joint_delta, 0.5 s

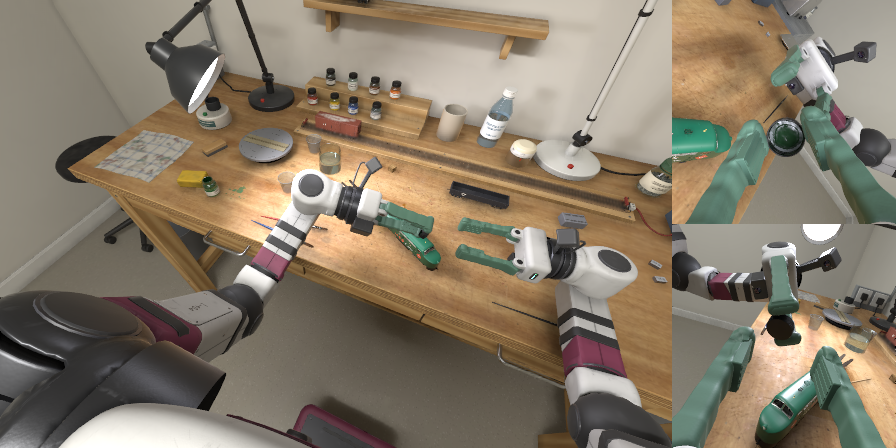R joints 34 15 50 -75 95 -96, 485 -65 1033, -9 100 0, 100 9 0, 46. L joints 24 10 82 -96 77 -4, 479 18 1034, 20 -96 -21, -34 -27 90, 28. Torso joints 803. Camera 120 30 1446, 57 25 -78, 40 -92 0

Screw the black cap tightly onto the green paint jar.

R500500501500500500500 L418454541537389603472
